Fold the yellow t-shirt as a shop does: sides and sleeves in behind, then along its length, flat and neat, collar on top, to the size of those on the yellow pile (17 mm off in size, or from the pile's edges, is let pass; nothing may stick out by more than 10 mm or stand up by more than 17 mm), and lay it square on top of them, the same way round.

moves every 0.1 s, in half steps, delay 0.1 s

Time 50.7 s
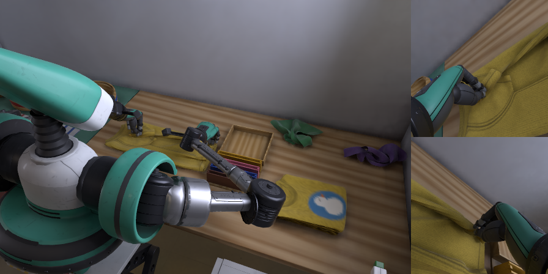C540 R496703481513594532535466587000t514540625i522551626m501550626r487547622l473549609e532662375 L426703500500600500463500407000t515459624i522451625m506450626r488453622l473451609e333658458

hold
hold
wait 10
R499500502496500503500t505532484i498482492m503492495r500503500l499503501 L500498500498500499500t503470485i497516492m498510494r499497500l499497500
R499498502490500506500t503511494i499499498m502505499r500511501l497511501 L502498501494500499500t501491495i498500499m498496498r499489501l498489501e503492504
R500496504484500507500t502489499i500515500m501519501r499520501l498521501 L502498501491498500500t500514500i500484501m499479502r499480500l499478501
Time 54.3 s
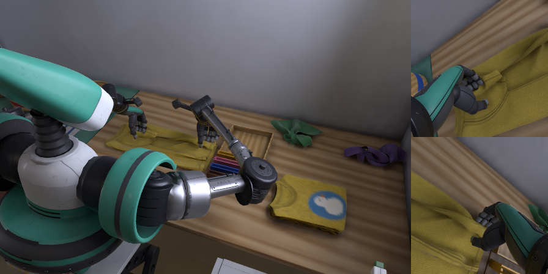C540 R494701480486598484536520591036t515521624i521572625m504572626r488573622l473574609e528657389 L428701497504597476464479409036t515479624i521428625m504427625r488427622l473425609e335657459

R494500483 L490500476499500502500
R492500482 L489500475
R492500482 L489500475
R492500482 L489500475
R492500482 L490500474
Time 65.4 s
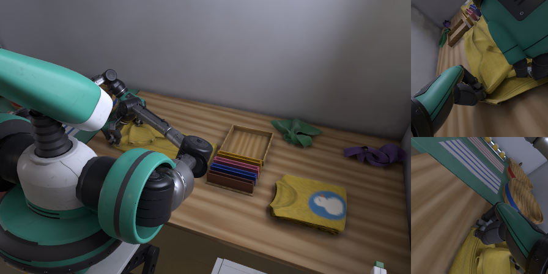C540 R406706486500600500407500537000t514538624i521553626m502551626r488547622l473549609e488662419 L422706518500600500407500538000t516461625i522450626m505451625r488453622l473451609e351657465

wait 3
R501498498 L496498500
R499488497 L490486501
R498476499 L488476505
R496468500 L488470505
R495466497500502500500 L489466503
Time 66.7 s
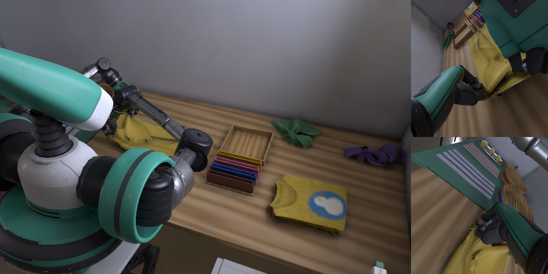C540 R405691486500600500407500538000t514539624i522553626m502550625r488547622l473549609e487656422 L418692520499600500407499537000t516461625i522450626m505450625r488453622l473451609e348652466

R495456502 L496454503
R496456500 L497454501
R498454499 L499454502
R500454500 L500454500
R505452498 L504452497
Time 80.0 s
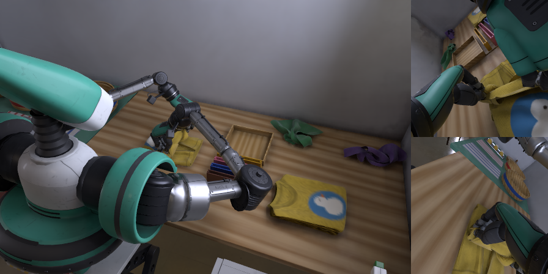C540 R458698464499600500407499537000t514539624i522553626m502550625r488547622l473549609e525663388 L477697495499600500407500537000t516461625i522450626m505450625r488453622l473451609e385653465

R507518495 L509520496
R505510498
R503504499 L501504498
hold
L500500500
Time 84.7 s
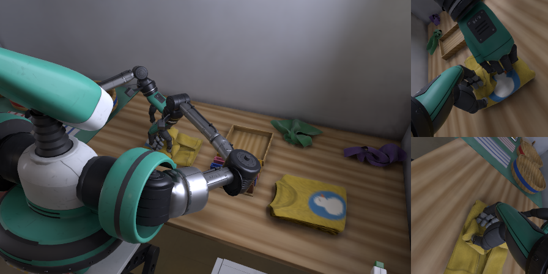C540 R457699468514598488409517536030t515525625i521569625m504569626r487570622l472571609e519659400 L449695499481598498408483536030t515476624i521431625m504431625r487430622l472429610e368652468

L473500508
L478508506
L485516503
L489522503
L495522502
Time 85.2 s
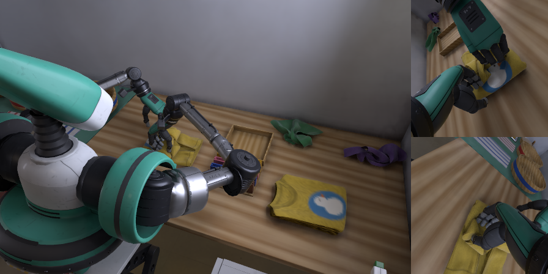C540 R457699468514598488409517537030t515525625i521569625m504569626r487570622l472571609e519659400 L442697501481598498408483536030t515476624i521431625m504431625r487430622l472429610e362653468

L511514497
L526504490
R498502499 L533500486e523494504
R495502497 L532500488
R493504496 L532500488
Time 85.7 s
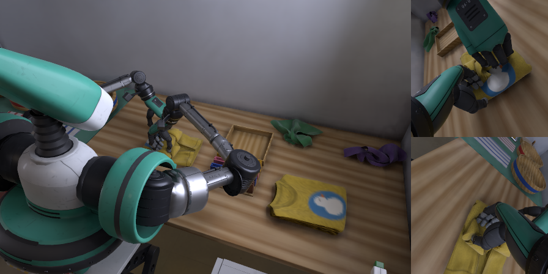C540 R456699468514598488409517537030t515525625i521569625m504569626r487570622l472571609e519660400 L447700499481598498409482536030t515476624i521431625m504431625r487430622l472429610e365654467

R492504498 L532500488
R492504498 L532500488
R496502495 L530500487
R507502492 L527500488
R517502491 L526498490
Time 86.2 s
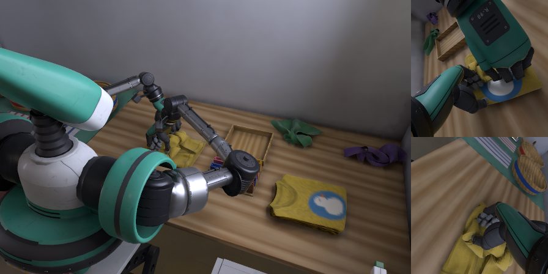C540 R455700468514598488409517536030t515525625i521569625m504569626r487570622l472571609e519660400 L456700496481598498409483537030t515476624i521431625m504431625r487430622l472429610e372653467

R522502489 L526498490
R525502489 L526500490
R525500489 L528500491
R525500491 L529500489
R526500490501500498500 L529500489
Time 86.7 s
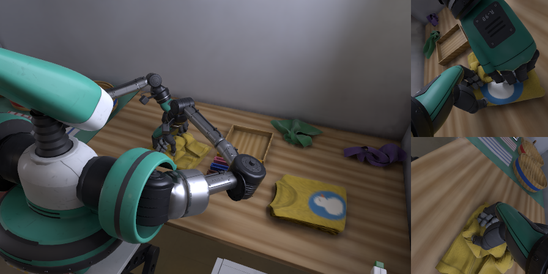C540 R461700465514598489409517537030t515525625i521569625m504569626r487570622l472571609e522660396 L463700494481598498409483536030t515476624i521431625m504431625r487430622l472429610e378653466

R526502490 L529502489
R525502489500500500500 L530502487i500500501
R525500489 L529502489
R525500489497500496500 L531500490
R526500490497500494500 L532500488
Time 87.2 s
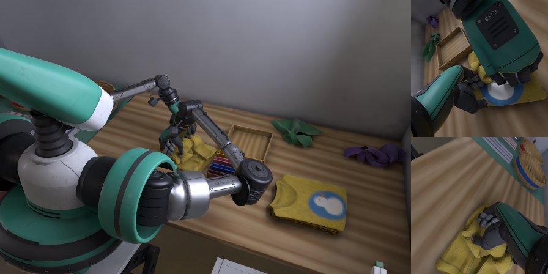C540 R468701462515598489409518537030t515525625i521569625m504569626r487570622l472571609e525660391 L471701491480598498409482536030t515476624i521431626m504431625r487430622l472429610e385653465

R526500490498500492500 L530502487i500499500
R526500490496500491500 L529502489
R525500489496500491500 L531500490
R524500490496500491500 L531502490
R526500490496500491500 L531502490
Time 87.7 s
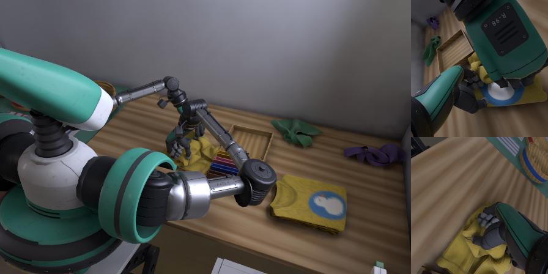C540 R476701459523596486411527536030t515525625i521569625m504569626r487570622l472571609e528658388 L480701487481598498409483537030t515476624i521431626m504431625r487430622l472429610e395651462

R526500490498500492500 L529502489
R524500490498500495500 L529502489i500498499e529486489
R524500490 L529502489e529480489
R525502489 L528500491500500500500i500498500e530482487
R525502489i500499500 L526502490e531486485
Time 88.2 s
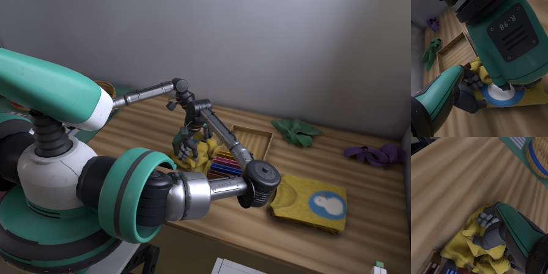C540 R482701457527595484412531536030t515525625i521569625m504569626r487570622l472571609e530656386 L487702485480598498409482537030t515476624i521431624m504431625r487430622l472429610e401648459

R522502489 L523502492i500498501e526488487
R520502493 L517502494e518490489
R512502495 Lm500499501
hold
hold
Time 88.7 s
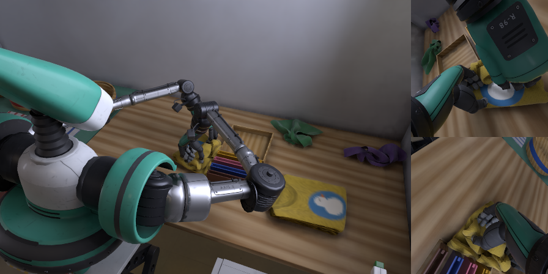C540 R487701455527595484412531536030t515524625i521569625m504569626r487570622l472571609e532656382 L491702483480598498409482537030t515476624i521431625m504431625r487430622l472429610e407645456

hold
R500500500 L500498500i500497501m500498500r500499500l500499500
R500492500t500497500i499504500m500503500r500503500l500504500 L499482502t500503500i500494501m500495500r500497500l500497500
R497482501498500499500 L496466503501500498500i500493500
R495476502i500504500e501486510 L492456502501500494500e468486524
R495472502i501501500 L486454501500500488500i500500499m500500499e453490531
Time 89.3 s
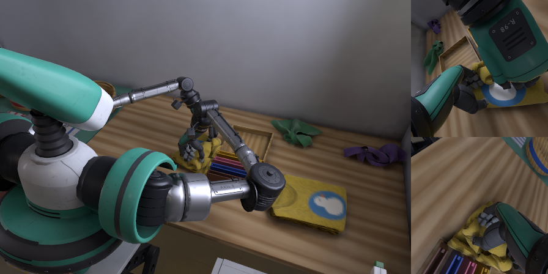C540 R486699455527595484412531535034t515522625i520572625m504571626r487572622l472574609e532655382 L491698484481598498409483537036t515478624i521426626m504427626r487428622l472426610e406644457

R497470501501500503500 L481452505501502482500i500503500
R499468502502500505500i500499500 L478452506501500478500m500501500
R500466500502500508500 L474460506500494479500
R500464500503500511500 L467470506499486486500
R500464500505500512500 L456478510499478493500
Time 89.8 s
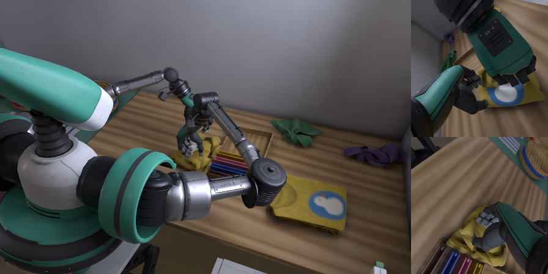C540 R486692455524596485411528536036t515522625i521572625m504572626r487573622l472575609e532652383 L487686485497600500406497535036t515479624i521428625m504427625r487427622l472426610e390644465

R500464500505500512500 L447480514501472498500
R503466499507500513500 L437482515500470500500e418490516
R508468502507500513500 L429484515497468501500
R516470509508500511500 L427486516497468501500
R523468515509500512500 L427490516499468502500
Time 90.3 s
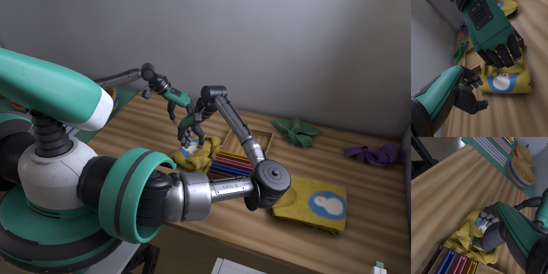C540 R486682455512599490408515537036t515522625i521572625m504572626r487573622l472575609e534651380 L472681489501600500401501510036t515479624i521428625m504427625r487427622l472426610e368644470

R529472518511500513500 L432494515499466502500
R531478522509500512500 L439496511499466502500
R529486526506500510500 L445498508500468500500
R525492525505500507500 L449500506500468500500
R522494526 L452500503499466502500
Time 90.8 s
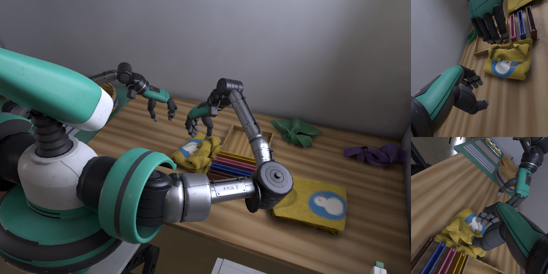C540 R493676461502600498407502537036t515522625i521572625m504572626r487573622l472575609e535650379 L454679492501600500402501479036t515479624i521428625m504427625r487427622l472426610e349643468

R522496526 L454500500499466502500
R521496528 L454500497499468502500
R521498528 L455500495499468502500e459488486
R518496529 L457500494500468500500
R518498529 L458498493500470500500
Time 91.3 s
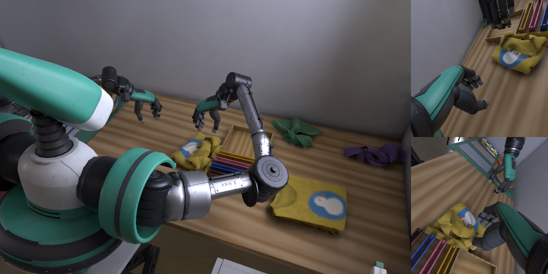C540 R499675468500600499407500537036t515522625i521572625m504572626r487573622l472575609e533650384 L442680492500600500413500450036t515479624i521428625m504427625r487427622l472426610e337641465

R518498529 L462500490499472502500
R518498529 L465500489499472502500
R518500529 L468500487499472502500
R516498529 L470500488500474500500
R515498527 L475500488500476500500
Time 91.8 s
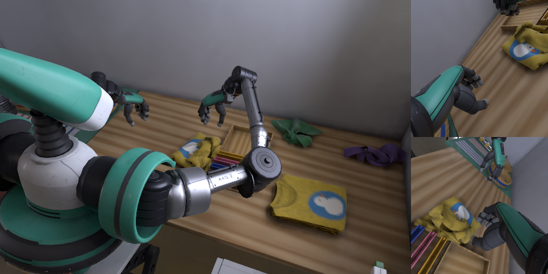C540 R504675476500600499407500538036t515522625i521572625m504572626r487573622l472575609e529649391 L431679490500600500430500429036t515479624i521428625m504427625r487427622l472426610e329640461

R513500526 L476500486499478502500
R513500526 L480500487499480502500
R512500523e491484520 L484500488502482501500
R507498513 L491500492500488500500
L495498497499496502500
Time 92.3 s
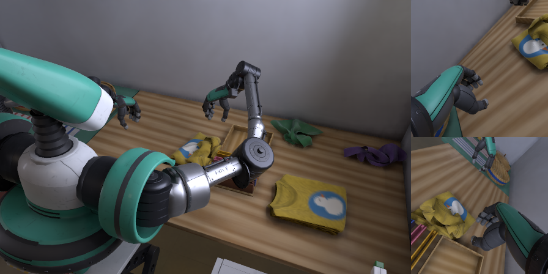C540 R507675483500600499407500537036t515522625i521572625m504572626r487573622l472575609e526646398 L426679486501600500446501416036t515479624i521428625m504427625r487427622l472426610e326640459

L498498499
hold
R499500502t500503500i500497500m500497500r500497500l500498500 L503500499500500500500t500498500i500503500m500503500r500503500l500502500
R494500503500498500500t501506499m500498499l500497500 L506500494500494500500t500496500i500502500m500501500
R486502504500496500500t500502500i500498500m500498500l500499500 L509500489500488500500t501487498i500507499m500504499
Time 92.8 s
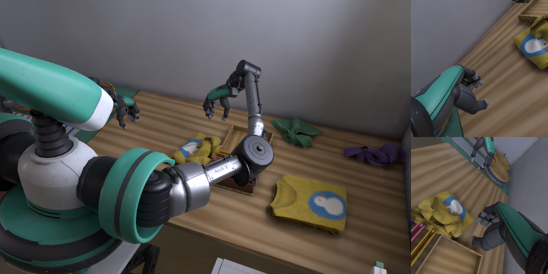C540 R507675484500600499407500538034t515522625i521572625m504572626r487572622l472575609e526645398 L425679486500600500447500415035t515478624i521428625m504428625r487428622l472426610e327640459

R483502506500496500500l500498500 L512500484500484500500t500499500i500501500m500501500
R481504505500496500500 L514500483500482500500t500493498i500505499m500504499
R480504507500496500500 L518502480500480500500t499505501i500498500m500500501e536500518
R477508508500496500500 L521502480500478500500
R477508508501494498500 L525502480502476501500m500499500
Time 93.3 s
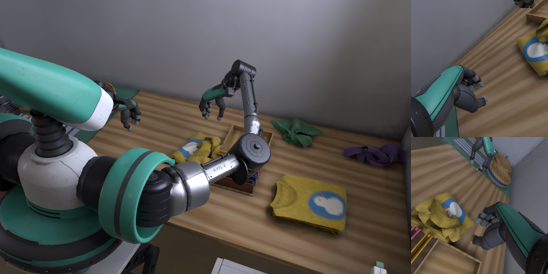C540 R503676486500600499406500534030t515524625i521570625m504570626r487570622l472572609e524646401 L429680482501600500461500408023t515471623i521434625m504432625r487430622l472428610e333641463

R477510508501494498500 L528504479502474501500
R477510508502494501500 L532506476499474502500
R477512508502494501500 L533506477499474502500
R480514507500494500500 L537506479500472500500
R480516507500494500500 L539506480500472500500e573494513
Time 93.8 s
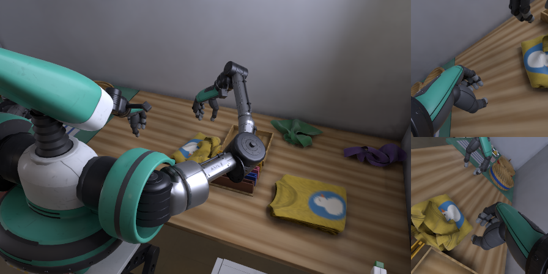C540 R497678488500600500404500529030t515524625i521570625m504570626r487570622l472572609e521647403 L436681476500600500483500401029t515475624i521431625m504431625r487430622l472428610e349643468

R483516506500494500500 L540508481500472500500e572482511
R484516505500494500500 L541508484500472500500e574476507
R484516505 L543510485500472500500e574476503
R486520504500496500500 L545514486499474502500e572478499
R489520503 L546516487500478500500e570480494
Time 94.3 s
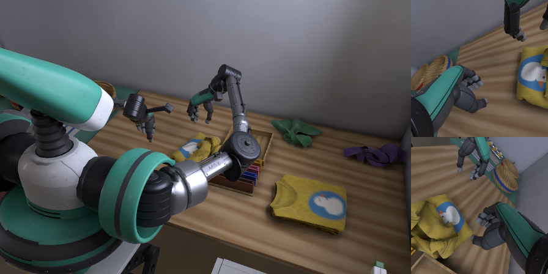C540 R492683490500600500403501524030t515524625i521570625m504570626r487570622l472572609e518649406 L448684472500600500510500400029t515475624i521431625m504431625r487430622l472428610e368640471

R489522503500496500500 L547518485500478500500e569482491
R491520504 L546520487500478500500e567484487
R491520504502498501500 L545520489500480500500e564484483
R494520503502498501500 L544520488500482500500e558482482
R495522502500498500500 L539520488500484500500e554484482
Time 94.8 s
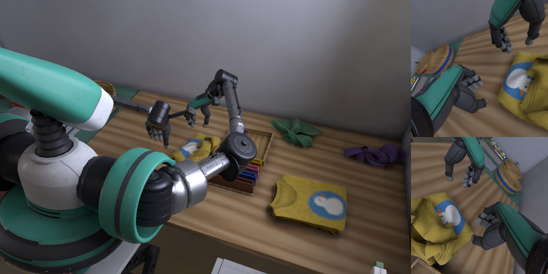C540 R490689491500600500402500521030t515524625i521570625m504570626r487570622l472572609e516650407 L460689468500600500530500405029t515475624i521431625m504431625r487430622l472428610e386635468

R495518502500498500500 L535518490500486500500e549484482
R495512502 L529514493500488500500e539484483
R497506501 L518508496e522488489
L505502498501498498500
hold
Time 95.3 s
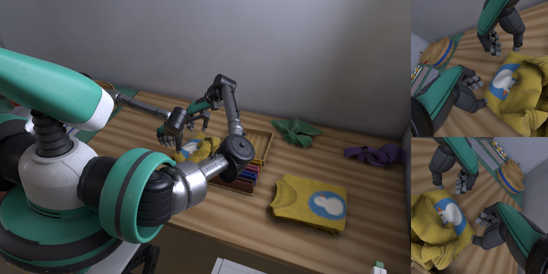C540 R489693491500600500402500520030t515524625i521570625m504570626r487570622l472572609e515652408 L469693466500600500541500409029t515475624i521431625m504431625r487430622l472428610e398631463

L498498499
hold
hold
hold
R501498498
hold
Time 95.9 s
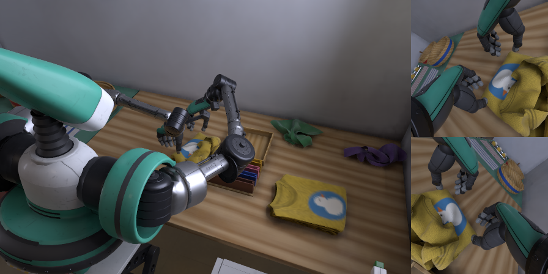C540 R488693491500600500402500520030t515524625i521570625m504570626r487570622l472572609e515652408 L469693466500600500541500409029t515475624i521431625m504431625r487430622l472428610e398631463

hold
hold
R500506500 L500506500
R499520502 L497520501
R497534501 L496532503
R498540499 L496536503
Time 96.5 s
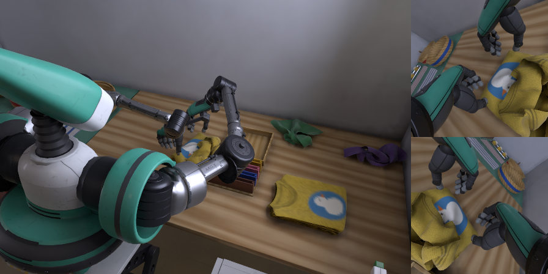C540 R488696491500600500402500520030t515524625i521570625m504570626r487570622l472572609e515653408 L468696466500600500541500409029t515475624i521431625m504431625r487430622l472428610e398632463

R500540500500498500500 L495538502
R500536500 L495534502
R498528499 L497526501
R498518499 L497516501
R500512500 L498508499499500502500
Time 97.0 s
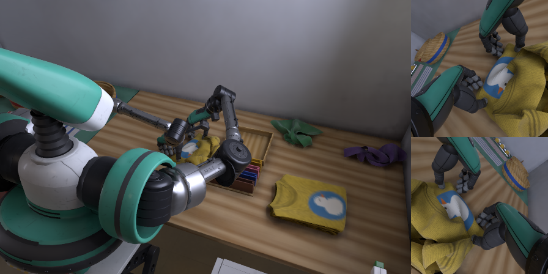C540 R488704491500600500402500519030t515525624i521570625m504570626r487570622l472572609e513657408 L468704467500600500541500409029t515475624i521431625m504431625r487430622l472428610e398637463

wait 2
R500508500t501500500
L500506500
Li500500501
Lt499501500
hold
L499504502
Lt499502501
hold
